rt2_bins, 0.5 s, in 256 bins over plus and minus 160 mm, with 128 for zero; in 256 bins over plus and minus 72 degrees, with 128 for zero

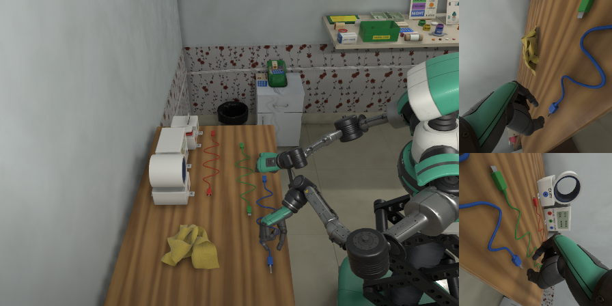R 600 -84 60, 14 -63 -76, 97 22 0, 11, tips 15 28 123, 16 64 124, 6 44 73, -10 40 65, -22 39 59. L 512 283 65, -14 60 -79, -98 -22 1, 13, tips 16 -27 124, 16 -65 125, 6 -44 73, -10 -41 66, -21 -39 59. Base. Camera 422 1055 1074, 21 -75 -62, -97 -25 -4

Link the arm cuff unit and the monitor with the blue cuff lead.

0 128 128 127 128 128 128 212 127 116 131 126 141 131 128 128 130 128 128 130 128 128 129 128 130 125 130 128 128 213 127 134 129 127 122 130 128 128 128 128 128 128 128 128 129 128 128 128
